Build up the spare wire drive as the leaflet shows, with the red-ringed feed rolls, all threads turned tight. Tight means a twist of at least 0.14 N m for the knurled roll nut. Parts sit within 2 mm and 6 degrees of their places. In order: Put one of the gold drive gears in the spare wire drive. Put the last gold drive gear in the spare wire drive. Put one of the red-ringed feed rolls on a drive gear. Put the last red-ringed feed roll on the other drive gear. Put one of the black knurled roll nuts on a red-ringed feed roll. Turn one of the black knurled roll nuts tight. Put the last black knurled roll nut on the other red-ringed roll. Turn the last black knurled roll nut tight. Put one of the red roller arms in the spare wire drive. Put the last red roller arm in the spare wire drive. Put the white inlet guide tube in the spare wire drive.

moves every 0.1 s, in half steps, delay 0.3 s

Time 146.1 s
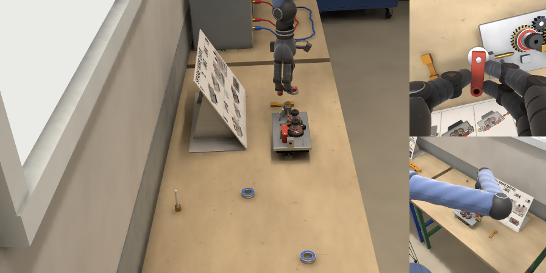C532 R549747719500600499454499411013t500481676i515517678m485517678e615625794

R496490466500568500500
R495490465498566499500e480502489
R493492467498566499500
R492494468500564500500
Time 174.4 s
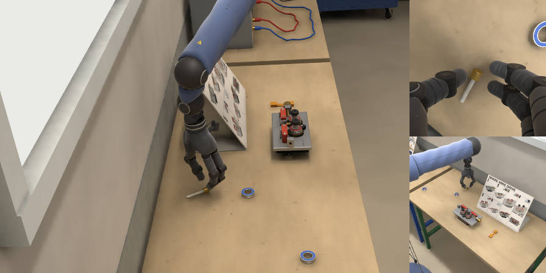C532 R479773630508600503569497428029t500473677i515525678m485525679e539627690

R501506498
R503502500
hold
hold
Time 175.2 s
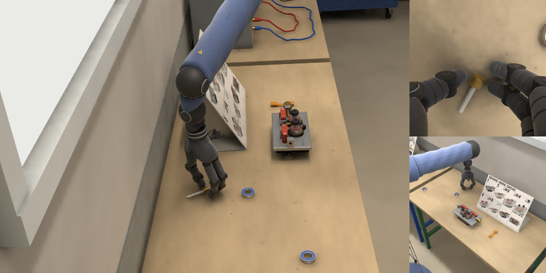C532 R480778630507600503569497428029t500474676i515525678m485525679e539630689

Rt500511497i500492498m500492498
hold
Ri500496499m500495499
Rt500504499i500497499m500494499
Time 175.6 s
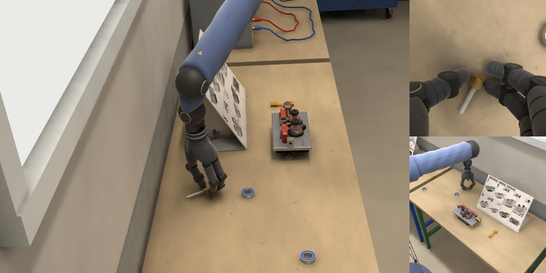C532 R480779630508600504568498427015t500481675i515518677m485518677e539630688

hold
hold
Rt500504499i500499500m500493499
hold
Rt500505499i500499500
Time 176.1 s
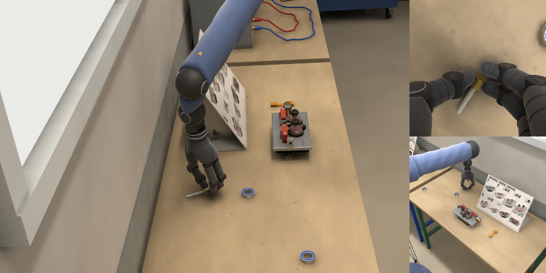C532 R480779630508600503568497427007t500484675i515512676m485516677e539631688

Ri500499500
R501502498
R501500498t500505498i500499500m500493498
R501498498i500499500m500492498
R501494498t500505498
R503488500i500499500m500491498
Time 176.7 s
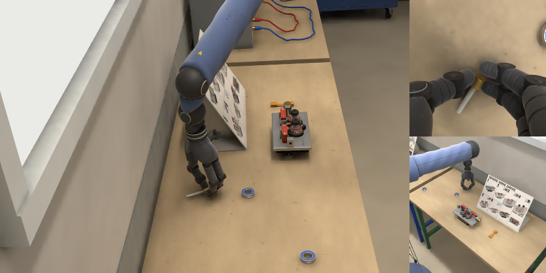C532 R480778630508600503568497427007t500485675i515511676m485517677e539630688

R503484500t500506498m500491497
R503480497t500504498m500492497
R503480497t500502500i500502501m500494498
Rt500501500i500503501m500495498
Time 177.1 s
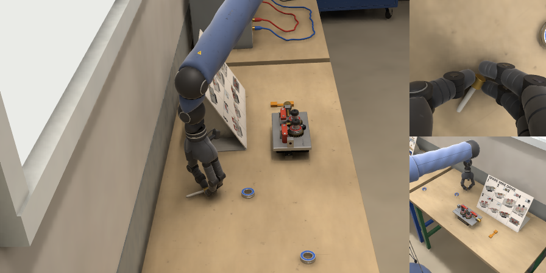C532 R480778630508600504568497427006t500485675i515510676m485516678e539630688

R501492498t500501500
hold
Rt500503499
hold
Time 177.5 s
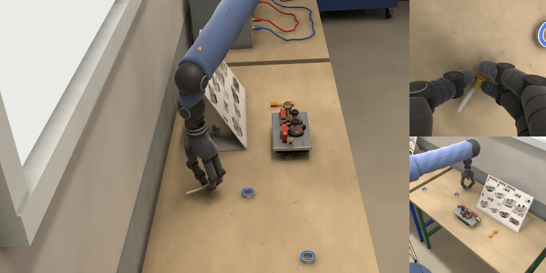C532 R480775630508600504568497427008t500484676i515512676m485516678e539628689

R507496501500504500500
R513494500502508501500
R520490501500516503500
R528486500500522503500
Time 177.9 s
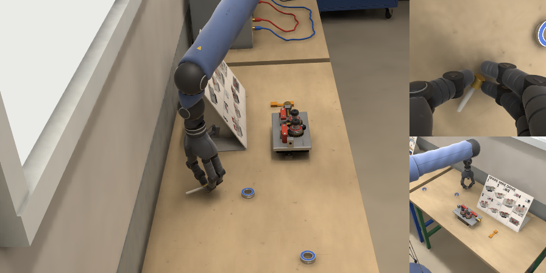C532 R480775630508600504567497426008t500484676i515513676m485516678e539628689

R539484503502530501500
R546482504503536503500e508502537
R552482506502542504500m500495499e507500542
R556482504502546504500t500504498i500499500
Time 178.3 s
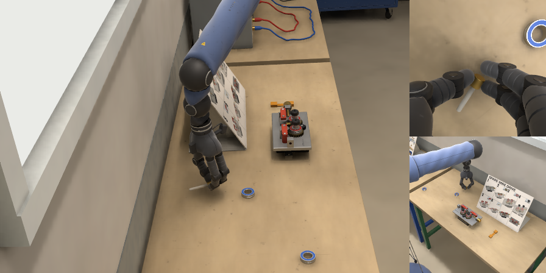C532 R485773630507600503555499417008t500484676i515513676m485516678e540628696

R560486505503550503500t500505498i500498500m500494498
R565492506503552503500t500506498m500493498
R565492506502554504500t500506498i500497499m500492497
R567494505502554504500t500507498m500491497
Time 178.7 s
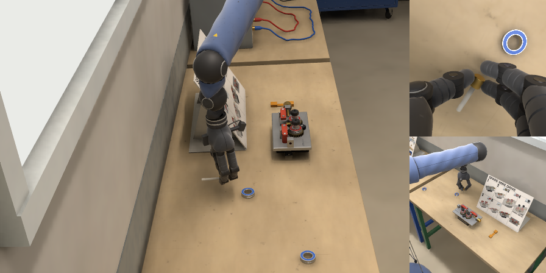C532 R496770632505600503525502403007t500484675i515512676m485516678e543628707

R567494505500554503500e517520542
R563494507500552503500i500498499m500490496e517518539
R554494503500546503500t500507497m500489496e515516533
R546498504500538503500e513516526
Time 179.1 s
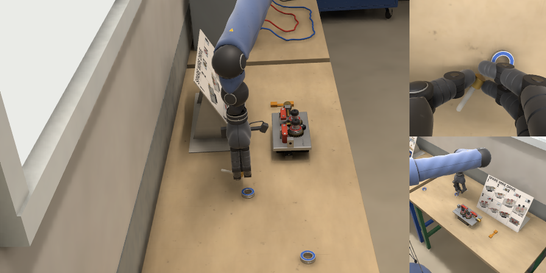C532 R510769633502600503486503401005t500485676i515509676m485516678e546632717

R533498501500526500500
R520496501500516500500
R508496499t500505498i500501501m500490497
Rt500502500i500503502m500492498
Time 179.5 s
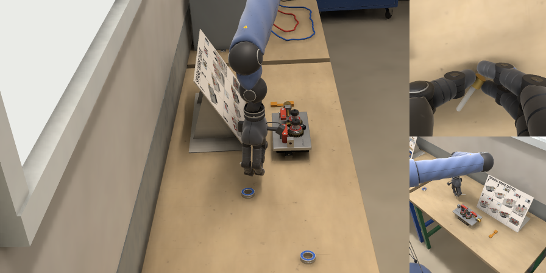C532 R519768634500600502459502409004t500486675i515508675m485516678e549634723

Rt500501500m500493498
hold
R504496498i500502501m500495498
R508496499500504500500t500502499
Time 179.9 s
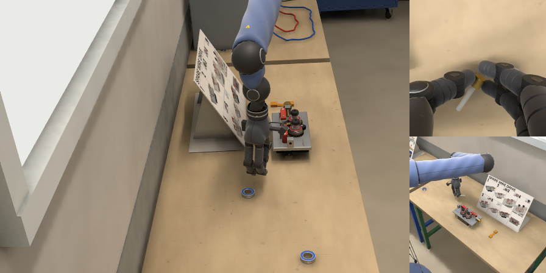C532 R520768634500600502456502410006t500484676i515510677m485516679e549634724

R516494500502512501500i500502500m500496498
R526490503502522501500
R536486503500530503500
R546486506500538503500t500504499i500499500m500495498
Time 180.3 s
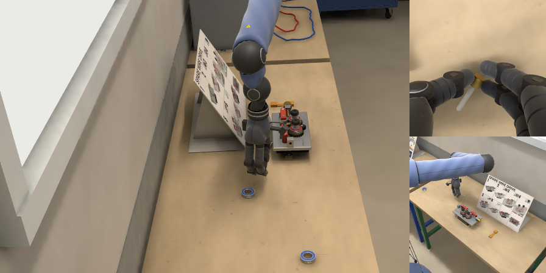C532 R521768635500600502454502411008t500484677i515512677m485515679e550634724

R553484507500544503500t500505498i500498500m500494498e515506530
R556484507500546503500t500506497i500497499m500493497e514508527
R555484505499542502500t500507497i500497499m500492497e516510528
R552488506499538502500t500507497i500497499m500491497e514508524
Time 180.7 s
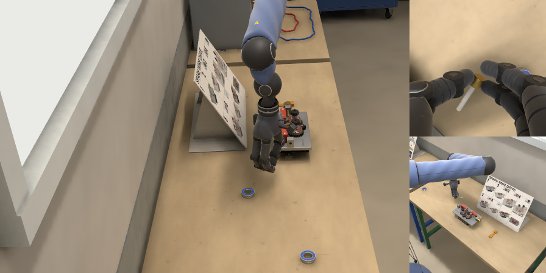C532 R530765636499600502431501427007t500484676i515512677m485516678e552636729

R546490506500534503500t500508497i500497499m500490496
R540494504500528503500
R532496502500522500500
R522498502500514500500t500506498i500501500m500491497
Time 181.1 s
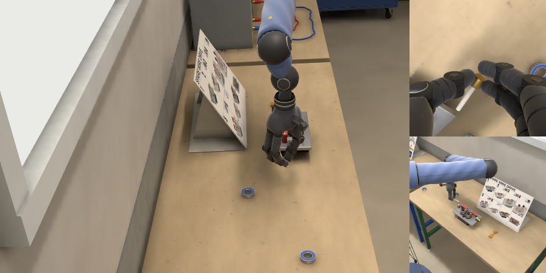C532 R540763638497600502414498450005t500485676i515509676m485516678e555637734

R516498500500508500500t500503499i500503501m500493498
R510498498500504500500t500502499i500504501m500494498
Rt500502499
hold
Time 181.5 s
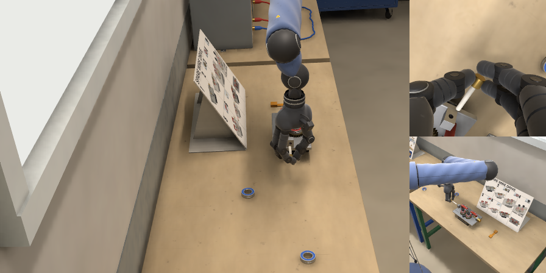C532 R545763638496600502408497460005t500485676i515509676m485516678e556639735

Rt500503499
hold
R500496503
R501496506
R501496508502502501500
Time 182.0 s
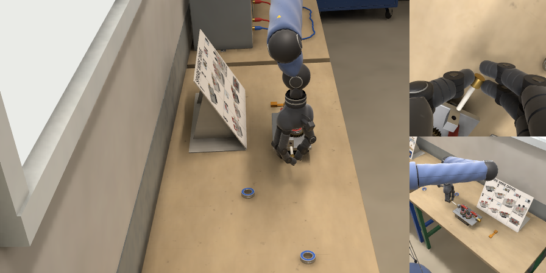C532 R545763638496600502408498461007t500484676i515511677m485516678e556639735

R501498511
R501498511
R501498508
R502496507
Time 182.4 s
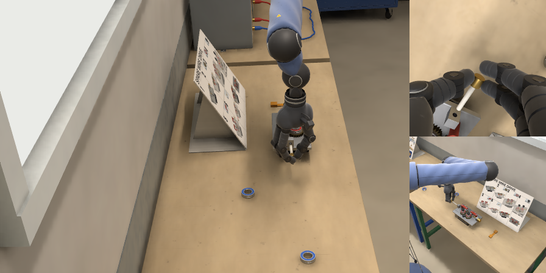C532 R545763640496600503408497462007t500484676i515511677m485516678e557639737

R502496507
R502498507
R502498507
R504498511
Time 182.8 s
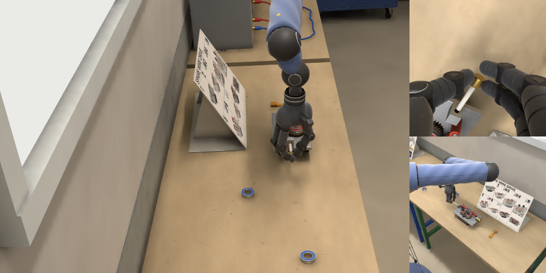C532 R545763642496600503408497462007t500484676i515511677m485516678e558638739

R504496514
R504496514
R503498515
R503498518
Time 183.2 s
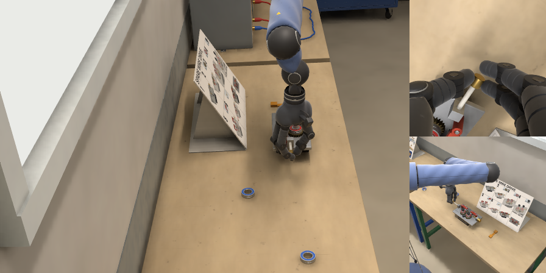C532 R545763645496600503408497462007t500484676i515511677m485516678e559638741

R503498518e511492519
R503496518
R503496518
R503498518
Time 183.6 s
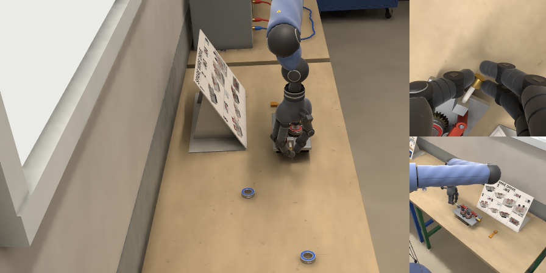C532 R546763649496600503408497462007t500484676i515511677m485516678e561637745

R503498518
R502498517
R503498515
R503498512
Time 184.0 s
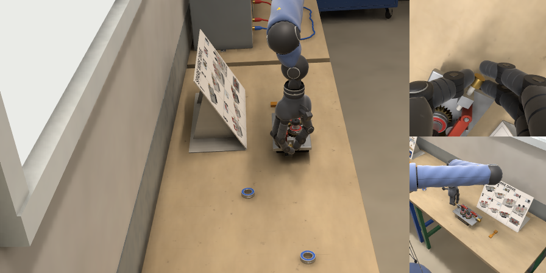C532 R546763653496600503408497462007t500484676i515512677m485516678e564637748

R502496510
R502496507
R503496505502500501500
R503498503
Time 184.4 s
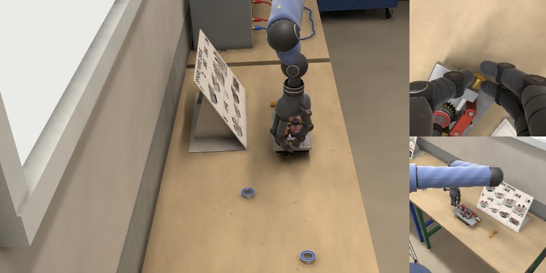C532 R546763656496600503408497462007t500484676i515512677m485515678e566636751

Rt500504499i500499500m500494498
Rt500505498m500493497
Rt500506498i500498499m500492497
Rt500505498m500494498
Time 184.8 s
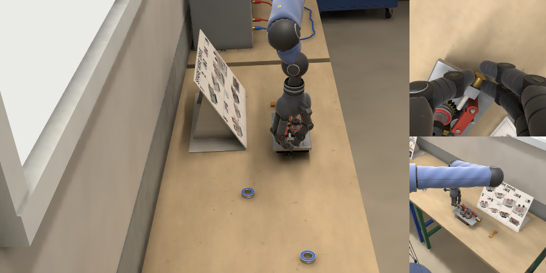C532 R546763657496600503408497462006t500485676i515511677m485515678e566636751

Rt500501500i500499500m500498500
Rt500499500i500502501m500501500
Rt500497500i500504501m500502500
Rt500496500i500505501m500503500
Rt500495500i500506500m500504500
Rt500487500i500514500m500511499
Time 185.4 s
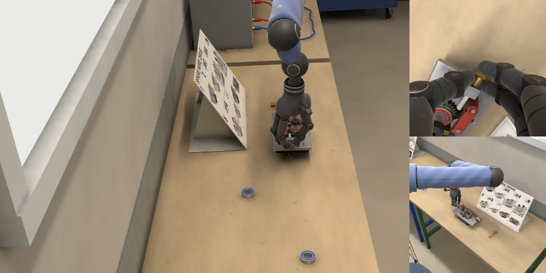C532 R546763657496600503408497462007t500484676i515511677m485516678e566636752

Rt500486500i500513501m500510500
R503496497t500492500i500510501
Ri500505501
hold
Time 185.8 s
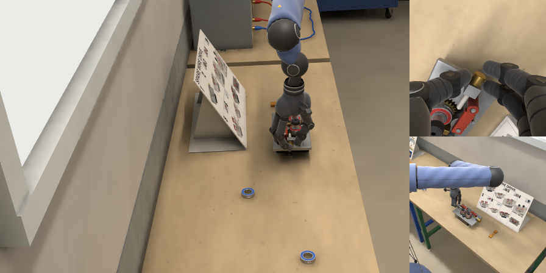C532 R546763657496600503408497462025t500474676i515521677m485523678e566636752

Rt500501500
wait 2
R501496496t500492500i500509500m500509500
R502492491t500483500i500518500m500518500
R501486486i500516500
R503476484
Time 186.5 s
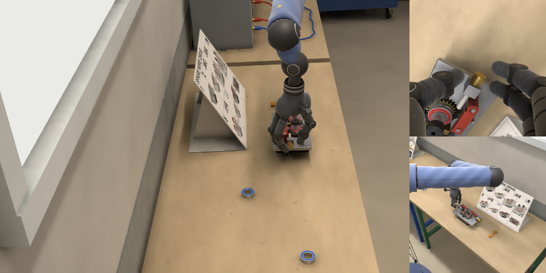C532 R546763657496600503408497462036t500470676i515528678m485528678e566636751

R501460486e493474497
R502446488e486446492
R505432497e490428500
R511426506e503434515
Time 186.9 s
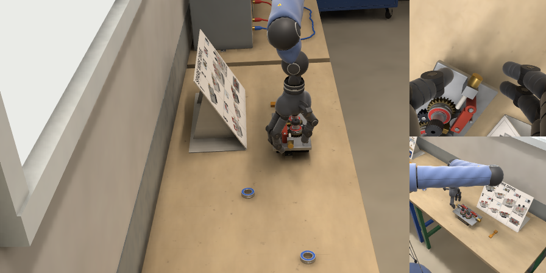C532 R546759655496600503408497462069t500454676i515545678m485545678e564633750

R523428526e522450536
R539434544e539458554
R556442565
R565448578501500498500
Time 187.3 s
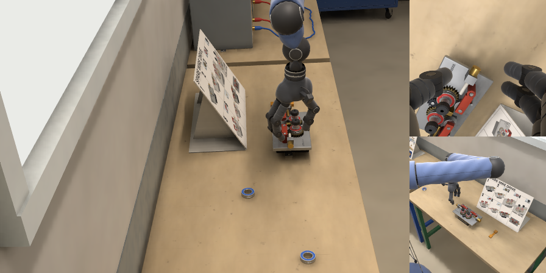C532 R547747655495600503408497462070t500453676i515545678m485546678e563622750

R573452584
R575452586
R575452586
R573454584e612478587
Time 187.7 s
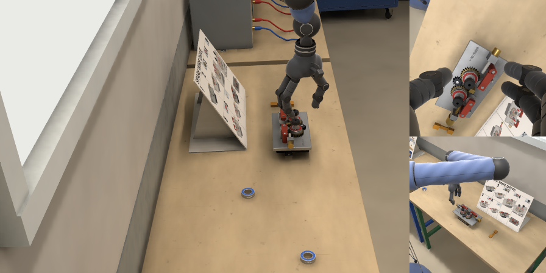C532 R559734670495600503408497462070t500453676i515545678m485546678e578614769

R567458577e610480578
R557464566e601486563
R541474548e574482542
R526484528e550478527
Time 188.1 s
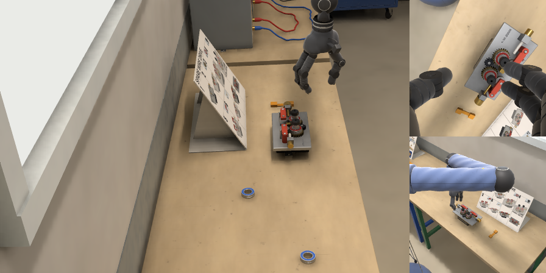C532 R574725688495600503408496462070t500453676i515545678m485546678e601609787

R510490510
R504496501
hold
hold
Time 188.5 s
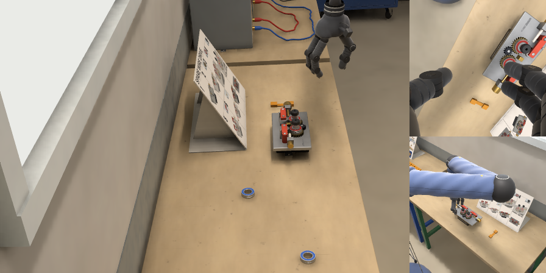C532 R582720697495600503408497462070t500453676i515545678m485546678e611605792

hold
hold
hold
hold
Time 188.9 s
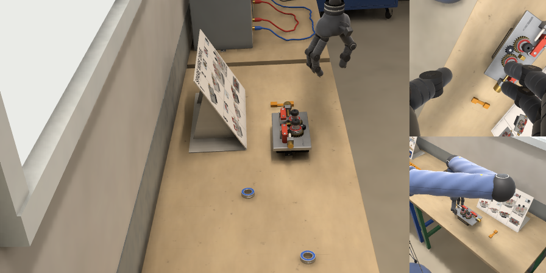C532 R582720697496600503408497462070t500453676i515545678m485546678e611605792

hold
hold
hold
hold
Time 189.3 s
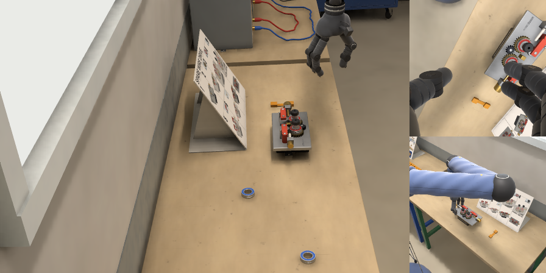C532 R582720697496600503408497462070t500453676i515545678m485546678e611605792

hold
hold
hold
hold
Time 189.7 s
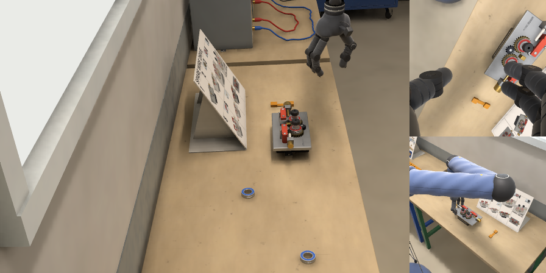C532 R582720697496600503408498462070t500453676i515545678m485546678e611605792

done
